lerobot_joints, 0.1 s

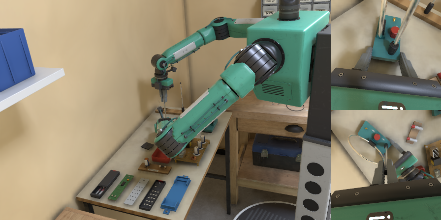R joints 89 0 -108 65 -84 73 153, 652 76 193, 1 -1 -100, -100 -2 -1, 7. L joints 41 36 -74 84 -129 16 1, 653 92 21, 55 -61 -57, -75 -66 0, 58. Torso joints 758. Base. Camera -338 1208 887, 59 -67 -45, -78 -61 -11
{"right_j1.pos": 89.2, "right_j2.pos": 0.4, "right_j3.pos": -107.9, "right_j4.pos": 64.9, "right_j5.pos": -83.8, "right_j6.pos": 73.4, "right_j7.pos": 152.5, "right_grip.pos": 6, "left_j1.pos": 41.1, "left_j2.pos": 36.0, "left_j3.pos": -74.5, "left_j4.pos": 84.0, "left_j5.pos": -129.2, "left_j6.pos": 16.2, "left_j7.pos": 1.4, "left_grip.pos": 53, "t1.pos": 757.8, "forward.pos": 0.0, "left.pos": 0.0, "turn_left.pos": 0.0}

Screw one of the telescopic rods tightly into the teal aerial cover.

{"right_j1.pos": 89.3, "right_j2.pos": 0.5, "right_j3.pos": -107.9, "right_j4.pos": 65.2, "right_j5.pos": -84.1, "right_j6.pos": 73.0, "right_j7.pos": 153.2, "right_grip.pos": 21, "left_j1.pos": 40.8, "left_j2.pos": 35.8, "left_j3.pos": -74.0, "left_j4.pos": 83.9, "left_j5.pos": -129.8, "left_j6.pos": 16.7, "left_j7.pos": 1.8, "left_grip.pos": 47, "t1.pos": 757.7, "forward.pos": 0.0, "left.pos": 0.0, "turn_left.pos": 0.0}
